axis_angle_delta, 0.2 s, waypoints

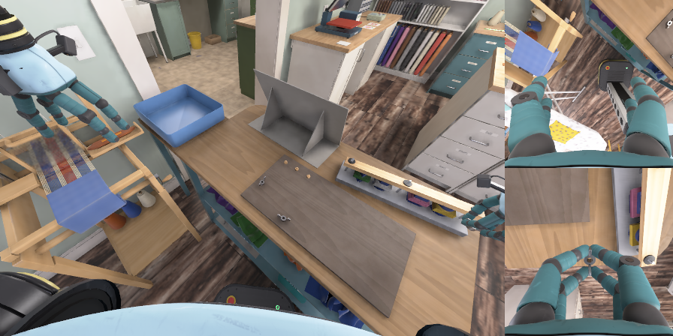R 340 -524 156, 0 0 -100, 78 -62 0, 0, tips 18 -5 130, 19 8 131, -19 8 130, -19 -6 130. L 362 359 363, 0 0 -100, 0 -100 0, 112, tips 19 66 131, 19 -66 131, -19 -66 131, -19 66 131. Base. Camera 127 8 578, 62 7 -78, 11 -99 0

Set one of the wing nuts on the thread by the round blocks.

right position: 3.9 -8.6 -1.0; rotation: 0.00 0.01 -1.00 5.3; gripper: 0.1; thumb: 0.0 2.1 -1.2; index: 0.0 -3.6 -2.7; middle: 0.0 -3.3 -2.4; ring: 0.0 3.2 -2.4
left position: 0.1 0.0 0.0
base: 0.0 0.1 0.0
